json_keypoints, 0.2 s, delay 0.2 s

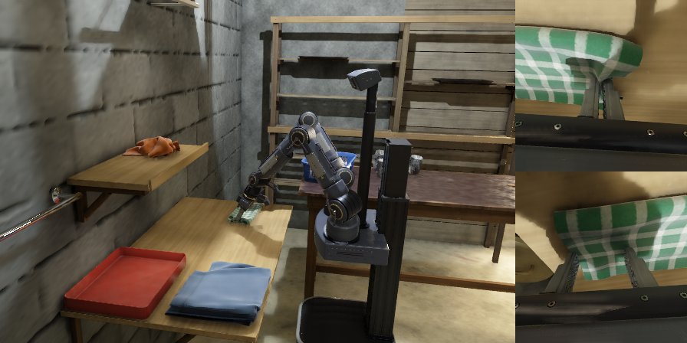R 526 -170 19, 43 0 -90, 11 99 5, 57. L 547 38 22, 42 -6 -91, 12 99 -1, 5. Base. Camera 177 1826 770, 15 -95 -27, -99 -16 2
{"right": {"points": [475.2, -170.1, 128.0, 522.3, -208.9, 17.6, 530.6, -132.0, 21.4]}, "left": {"points": [496.2, 44.7, 130.7, 548.2, 50.3, 21.9, 545.1, 25.5, 22.1]}, "base": [0.0, 0.0, 0.000]}

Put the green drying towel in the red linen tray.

{"right": {"points": [474.8, -174.9, 124.2, 520.9, -213.8, 13.3, 529.4, -135.8, 17.3]}, "left": {"points": [496.6, 46.2, 130.4, 548.4, 52.5, 21.6, 545.5, 28.3, 21.6]}}
